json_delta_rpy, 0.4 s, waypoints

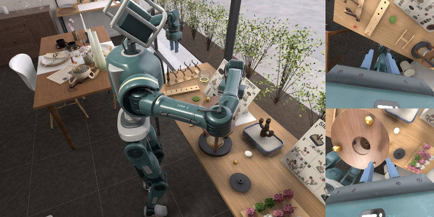R 452 -149 368, 0 0 -100, 80 -60 0, 36. L 267 373 431, 0 1 -100, 48 -88 -1, 36. Base. Camera 97 -899 1053, 4 75 -66, 99 -11 -7

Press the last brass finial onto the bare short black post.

{"right": {"position": {"x": 66.0, "y": -118.0, "z": -14.2}, "rotation": {"roll": -0.4, "pitch": -0.3, "yaw": 14.1}}, "left": {"position": {"x": 0.1, "y": 0.0, "z": 0.0}}, "base": {"forward": 0.0, "left": -0.1, "turn_left": 0.0}}
